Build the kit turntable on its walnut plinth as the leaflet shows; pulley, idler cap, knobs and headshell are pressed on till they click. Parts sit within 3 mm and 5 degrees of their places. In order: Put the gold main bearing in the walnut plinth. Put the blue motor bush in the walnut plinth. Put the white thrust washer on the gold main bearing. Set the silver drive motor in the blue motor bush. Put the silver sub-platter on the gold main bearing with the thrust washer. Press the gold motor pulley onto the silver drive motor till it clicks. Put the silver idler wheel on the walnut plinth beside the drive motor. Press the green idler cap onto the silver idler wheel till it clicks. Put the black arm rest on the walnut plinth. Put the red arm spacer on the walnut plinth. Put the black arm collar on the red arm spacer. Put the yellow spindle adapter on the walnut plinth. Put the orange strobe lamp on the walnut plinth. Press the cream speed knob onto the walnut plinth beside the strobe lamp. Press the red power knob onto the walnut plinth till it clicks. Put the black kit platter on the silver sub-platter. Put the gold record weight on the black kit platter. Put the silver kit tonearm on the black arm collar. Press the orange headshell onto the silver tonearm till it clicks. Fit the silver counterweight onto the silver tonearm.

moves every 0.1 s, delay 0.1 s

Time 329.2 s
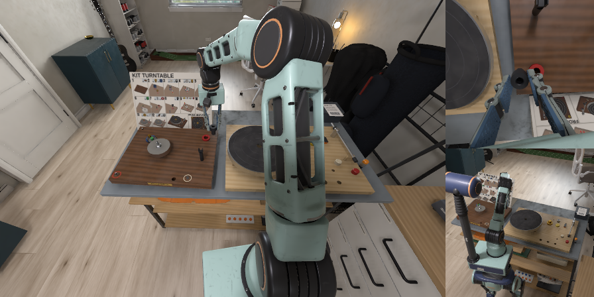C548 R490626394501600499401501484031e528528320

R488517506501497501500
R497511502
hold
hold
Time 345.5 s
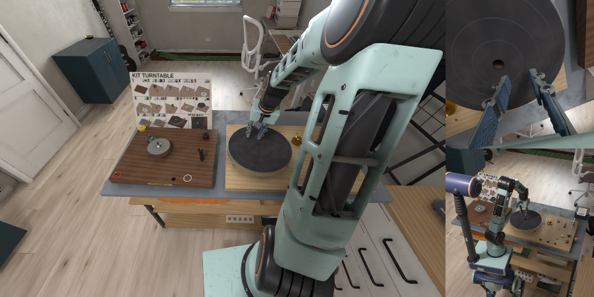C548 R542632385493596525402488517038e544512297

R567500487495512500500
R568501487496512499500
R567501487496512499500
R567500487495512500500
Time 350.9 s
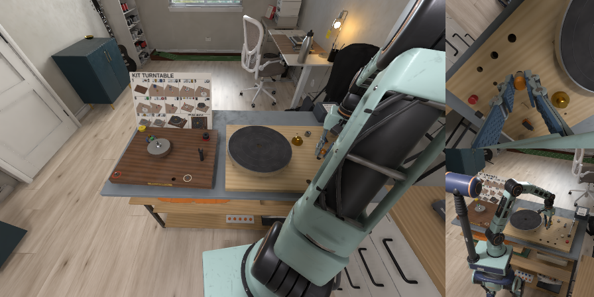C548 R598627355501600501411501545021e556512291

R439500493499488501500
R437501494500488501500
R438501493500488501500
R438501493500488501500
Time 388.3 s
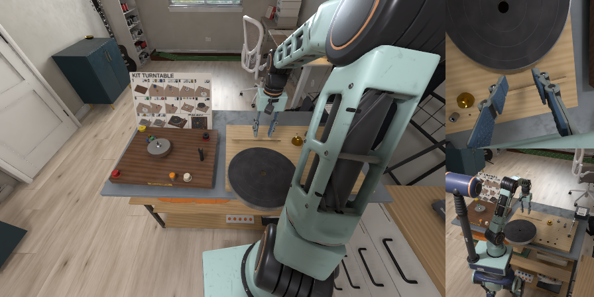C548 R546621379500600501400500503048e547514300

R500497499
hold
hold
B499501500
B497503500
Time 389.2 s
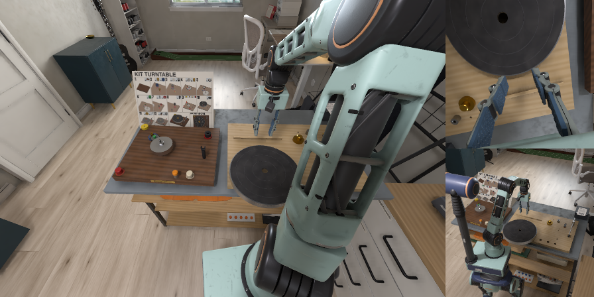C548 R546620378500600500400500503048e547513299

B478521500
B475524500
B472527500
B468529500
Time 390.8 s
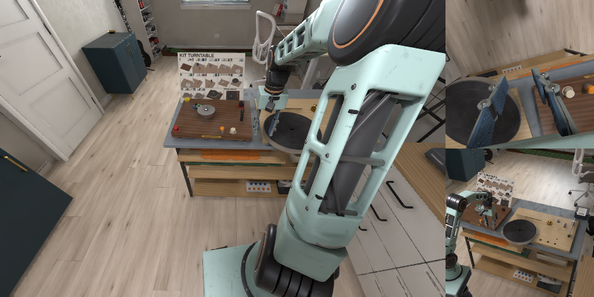C548 R546620378500600501400500503048e548513300

B464534500
B466532500
B468530500
B471527500
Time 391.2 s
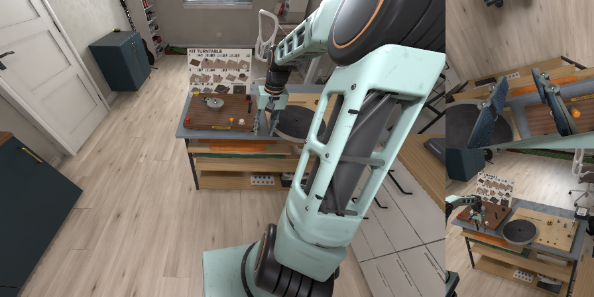C548 R546620378500600501400500503048e548513300

B473525500
B477521499
B480518499
B484515500
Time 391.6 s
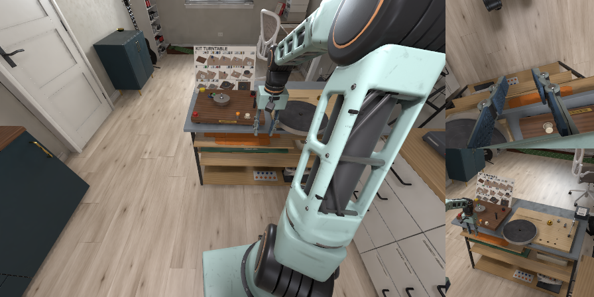C548 R546620378500600501400500503048e547513298

B487512501
B491508500
B495505500
hold
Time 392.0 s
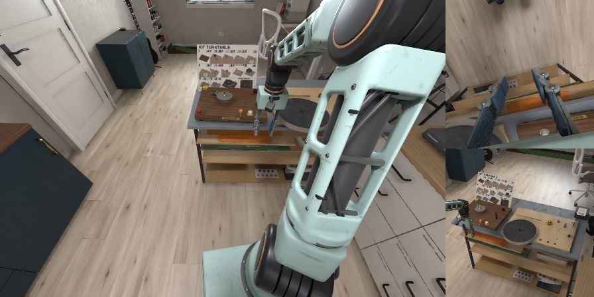C548 R546620378500600501400500503048e547513298

hold
hold
hold
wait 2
R504502502501499499500
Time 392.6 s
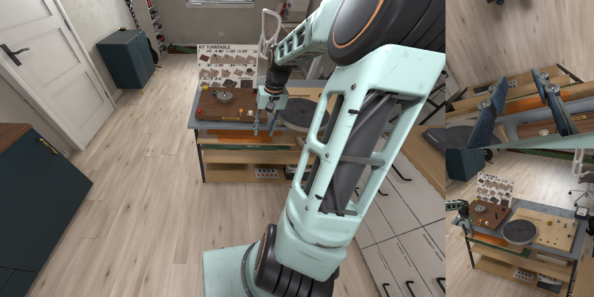C548 R546620378500600501400500503048e547513298

R510505506503498499500
R517508510505496498500
R525510514506494496500
R532513517508492495500
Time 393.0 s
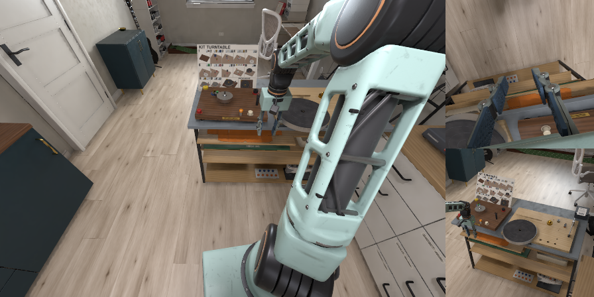C548 R553623382503600507400503497048e548514299

R539515519510490493500
R545515520511489491500
R550514521512487490500
R554514521513484488500
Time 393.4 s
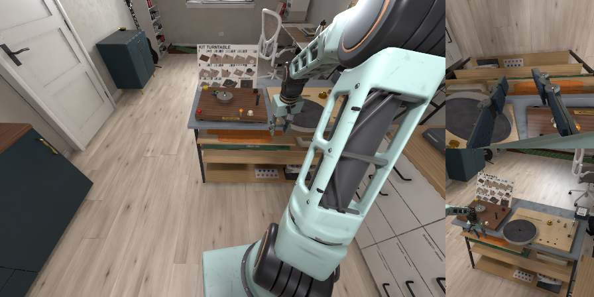C548 R572629391512596523403517482048e553516301

R556513519514482486500
R555511517513480484500e512505503
R554509514513479483500e512506503
R550507510513478482500e515506502
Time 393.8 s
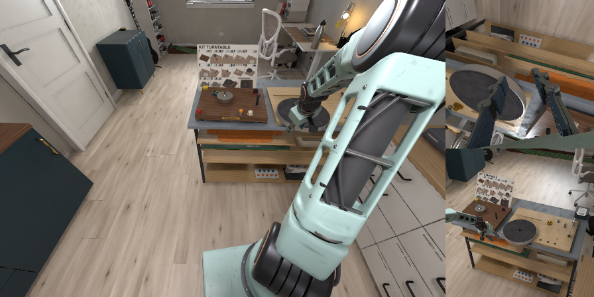C548 R593634398522588543415539464048e558518302

R546505506512477481500e516507501
R540503503511477482500e516508502
R535502499512479482500e517509501
R527500495512480483500e518509501
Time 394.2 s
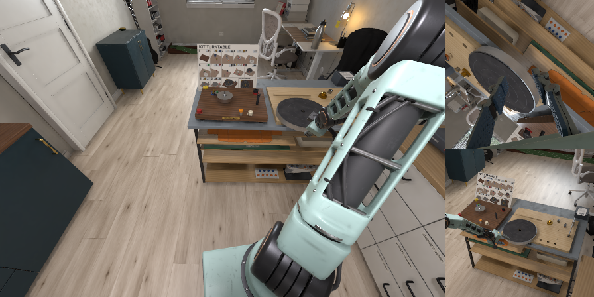C548 R612636400525572565445565448048e566521302

R521500492512481484500e519510500
R514499490512483486500
R510498488512485489500
R505496486512487491500
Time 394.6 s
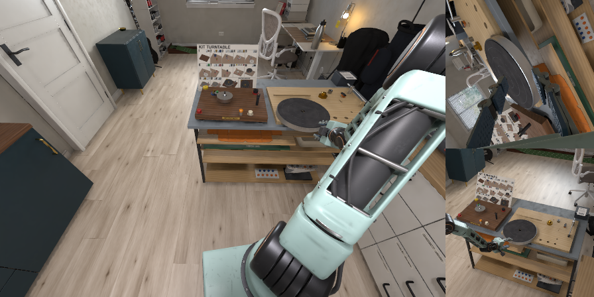C548 R620636397519554582476584451048e574525302

R502496485512489493500
R499496484511490494500
R498494485510492496500e514509498
R497494485510493497500e513509499
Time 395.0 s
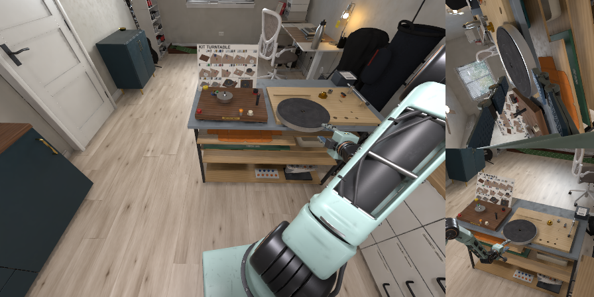C548 R621634390509538592493592463048e582530300

R497495487508494497500
R498496489506496498500
R498496493505497499500
R499498496
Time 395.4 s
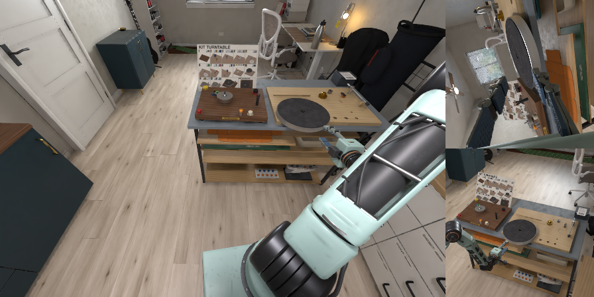C548 R619632385503527596499596473048e587533299

R500500498501499500500
hold
R500500500
hold
hold
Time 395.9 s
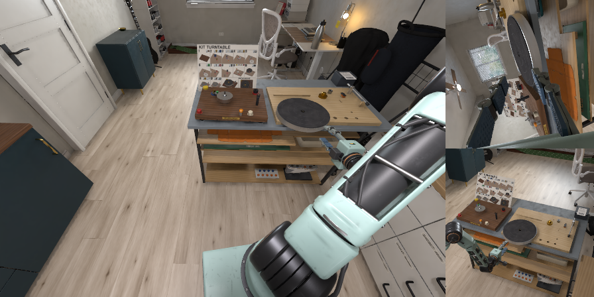C548 R619632384502526597499597474048e588534298

R500505502503500500500
R500512505507500500500
R501521509512500499500
R501528511516500499500
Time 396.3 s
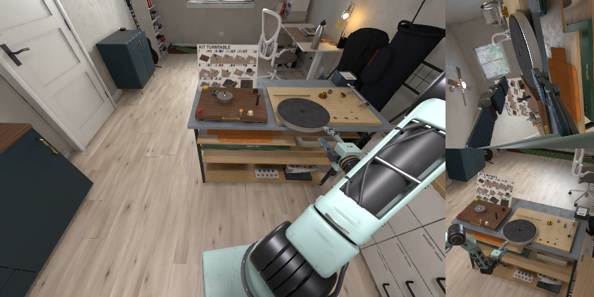C548 R619635385502519598499598481048e591538300

R501533512519500500500
R501536513521500500500
R500532515520501499500
R500526517516501499500
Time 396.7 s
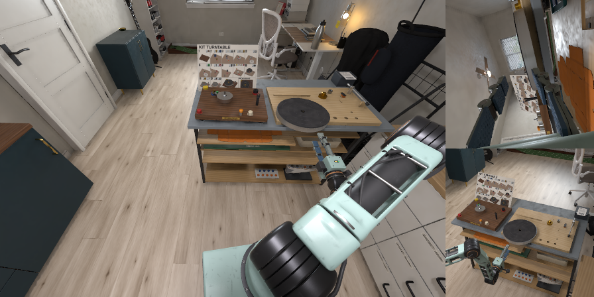C548 R620650391501490600500600510048e605567307

R500517518511500500500
R500508517506500500500
R500502512502501500500
hold
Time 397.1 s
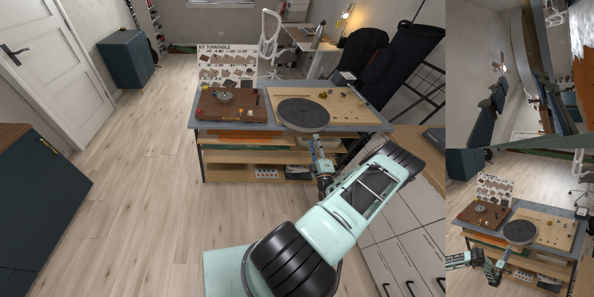C548 R620656398501475597501597525048e608588310

hold
R500500500500500500500
hold
hold
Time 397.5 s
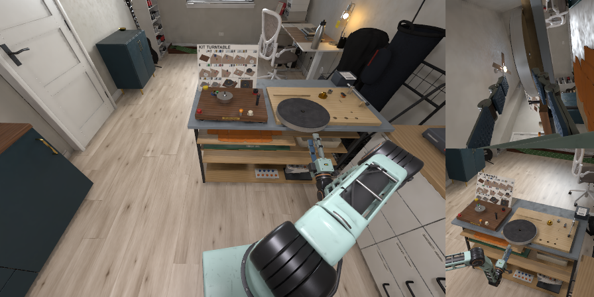C548 R620656399502475597501597525048e607589311

R500499506
R500497514
R500496520
R501495522
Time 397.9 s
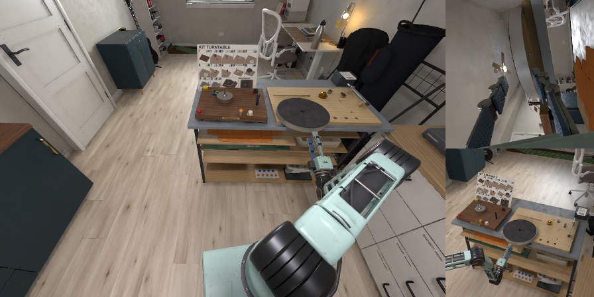C548 R620655403502475597501597525048e607589312

R501495523
R500494525
R500494526
R501493526
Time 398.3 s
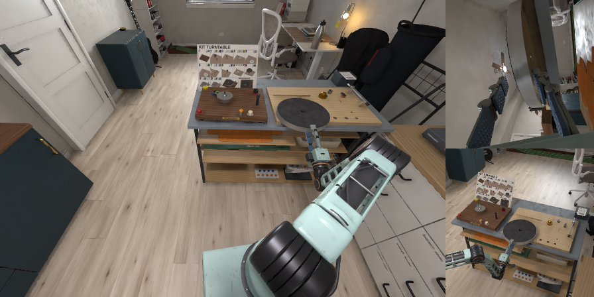C548 R620653414502475597501597525048e604589315

R500493527
R501493526
R500494525
R501495522
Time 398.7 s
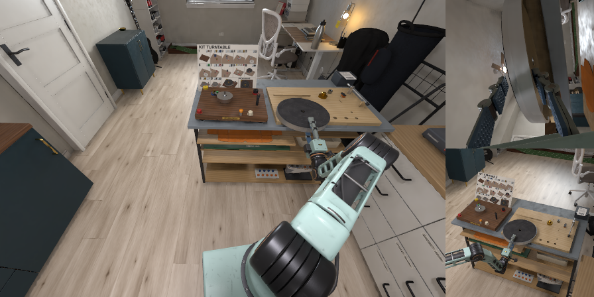C548 R620649427502475597501597525048e600590320

R500496517
R501496512
R500497508e500502501
R500498506
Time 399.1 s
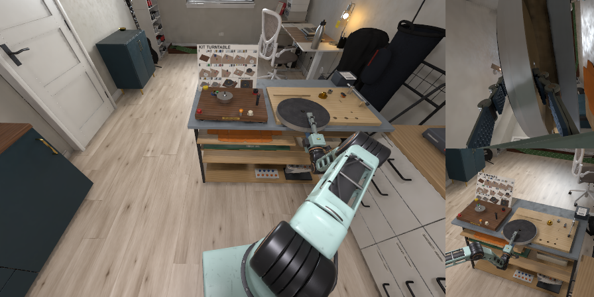C548 R620648432502475597501597525048e598591322

hold
hold
R500500500
R500500500500500500460
R500500500500500500460
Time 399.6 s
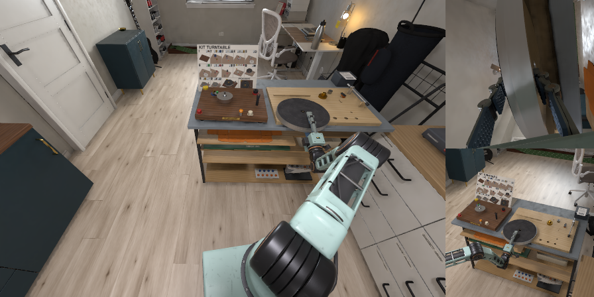C548 R620648433502475597501597525048e598592322

R500500500500500500460
R500497500501500500460
R500493499502500500468
hold
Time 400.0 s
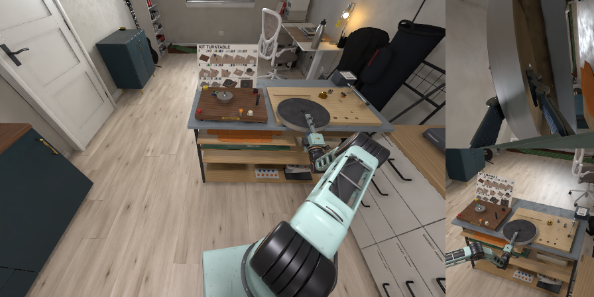C548 R620650433502478597500597522026e598592321

hold
hold
R500486499
R500483499
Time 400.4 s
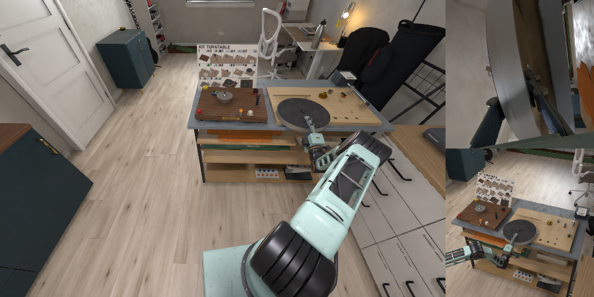C548 R620650433503480598500598520022e598590321

R500480499
R500478499
R500475500
R500477500
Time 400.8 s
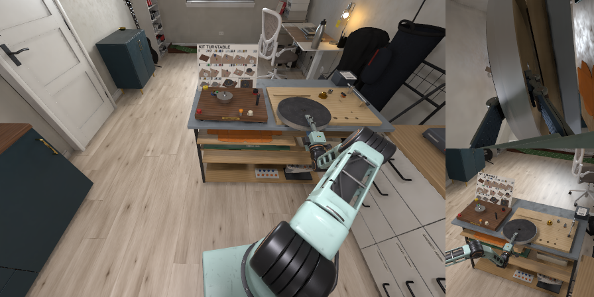C548 R620647433503480598500598520022e598587321

R499477500
R499473500506500499500
R499475500507499499500
R500479500
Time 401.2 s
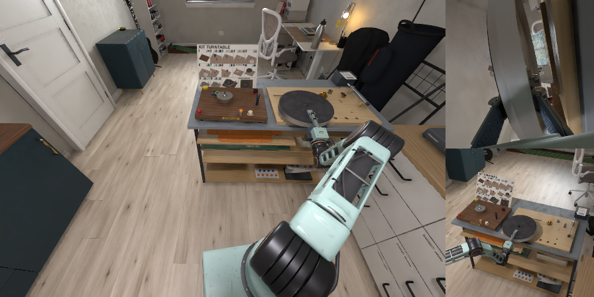C548 R620639433503479598500598521019e598580320

R500486500
hold
hold
hold
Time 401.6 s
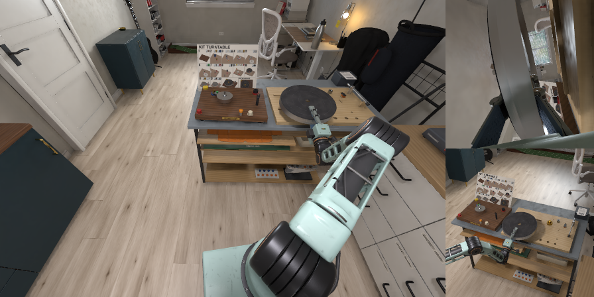C548 R620635433502477597500597523017e597578320

hold
R499494499506500500500
R499490500
R497484501
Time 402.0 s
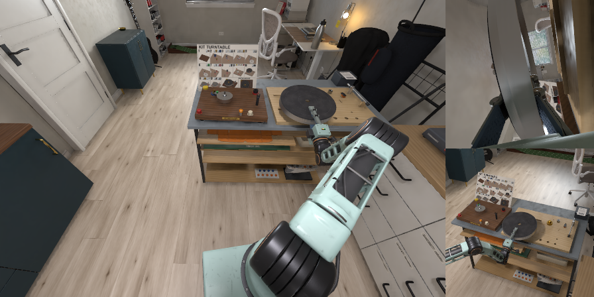C548 R620635433502477597500597523017e597578320

R492476502504500499500
R484473504503500499500
R475475508502500500500e491478499
R465478511503499500500e488480501
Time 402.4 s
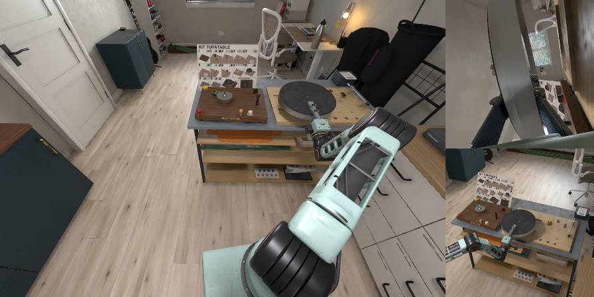C548 R616627434503479598501598521017e595571320

R459482512504498500500e486485505
R457486512504499499500e484488508
R456490512503499499500e484490508
R454490513503499500500e482491509
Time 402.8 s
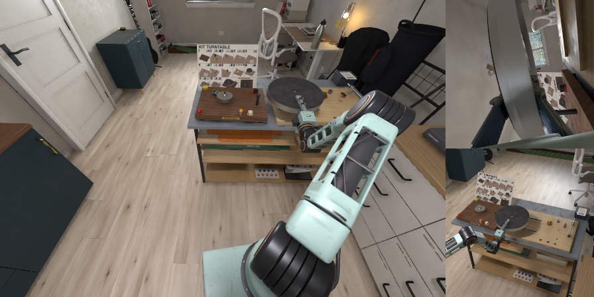C548 R598623440504483598501599517017e589562322

R454489513504498500500e483492508
R455489512504498499500e483493508
R455490512503498500500e482494509
R455489512503499500500e481494509
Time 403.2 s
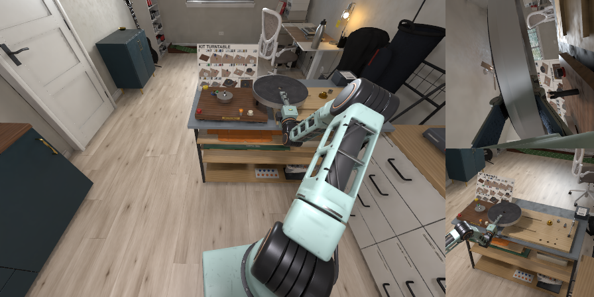C548 R579620445503486599500599514017e580557326

R454489512e481496509
R454490512504499499500e481498509
R455490512503499500500e480498509
R455489512503499500500e479497508
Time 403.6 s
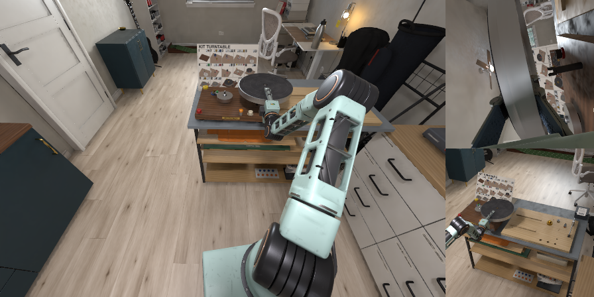C548 R559618451504490599500599510017e571554330

R455489512503499500500e480500508
R456490512503500500500e479502509
R455490511503499500500e478502509
R454489511503499499500e478503508
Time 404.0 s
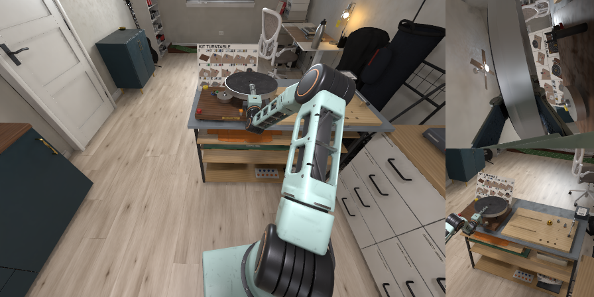C548 R539616456505494600499600506017e560553334

R456490511e478505508
R457490512504500500500e477506508
R458494511503499500500e480508507
R463500509503499500500e481512508
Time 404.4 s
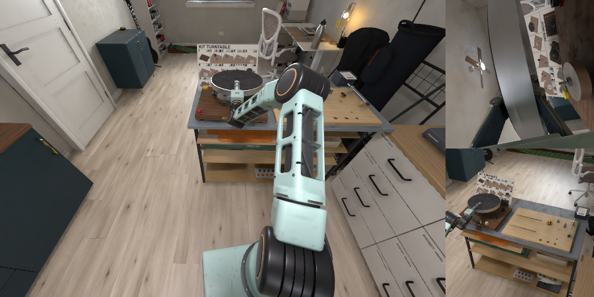C548 R520614462506497600499600503017e549554338

R471505507504499500500e483515508
R480508505e488518508
R486512503504500499500e492518507
R491514502e494519507
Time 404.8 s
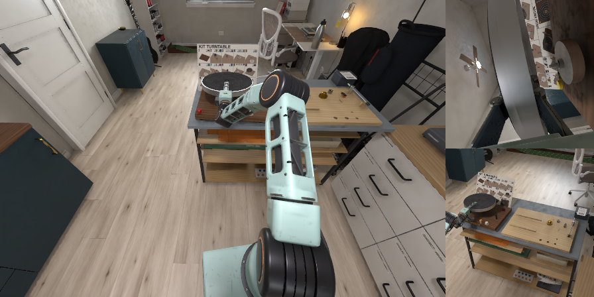C548 R508619465505499600499600501017e541559341

R495516501e495519506
R497517500e497520506
R498514499e497516504
R500510499e498514503
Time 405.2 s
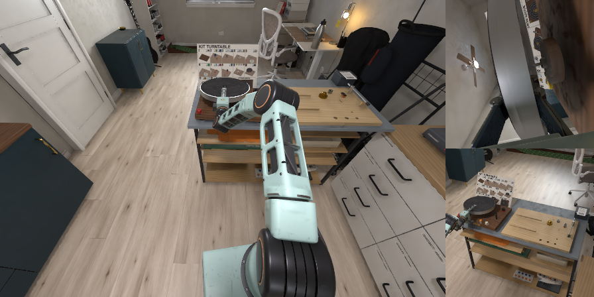C548 R505628466505499600499600501017e539566344

R501505499e500511502
R501499499505501500500e501506500
hold
hold
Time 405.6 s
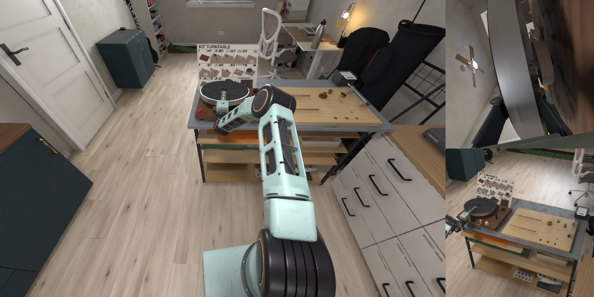C548 R505632466505500600499600500017e538570345

hold
hold
R501494499504501500500
R502492499
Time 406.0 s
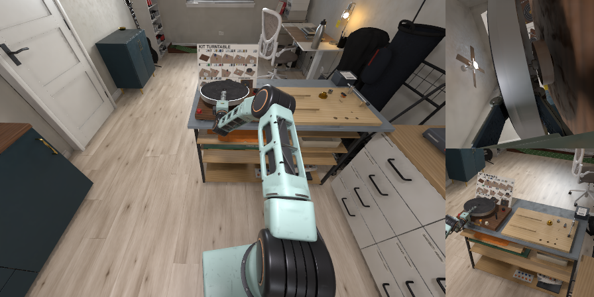C548 R505632466505499600499600501017e538570345

R501491498
hold
R501494499
hold
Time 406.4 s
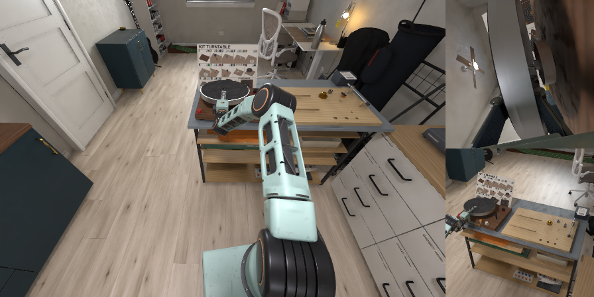C548 R505631466506500600499600500017e538569345

hold
R501498498505501499500
R501501498
R500504499
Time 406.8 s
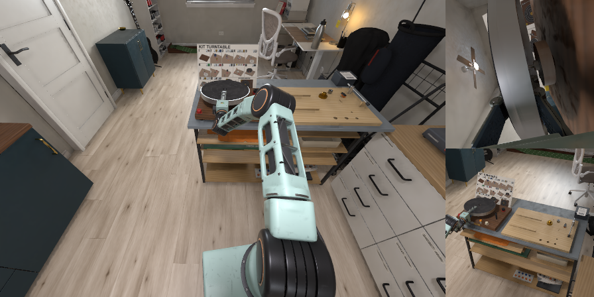C548 R505632466507499600499600501017e538570345

R500502499506500500500
R500500498e502509501
R500500498e502507500
R501498499e501505499
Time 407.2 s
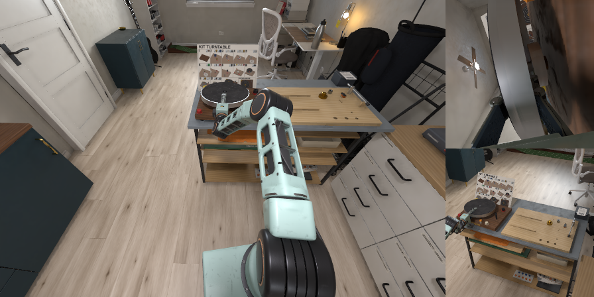C548 R505636465506498600499600502017e537574346

R501499500e500506500
R501498500e500505500
R500498499e499505499
R500498498e499505499
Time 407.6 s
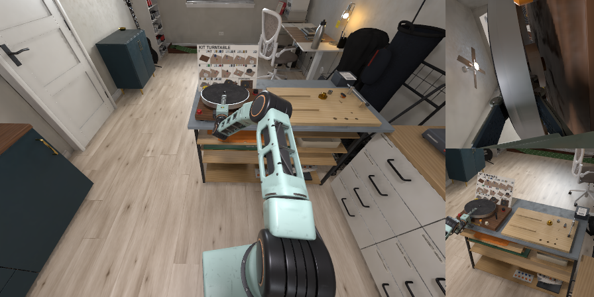C548 R505637466506498600499600502017e537575347

R500497499e500503499
Re500502500
hold
hold
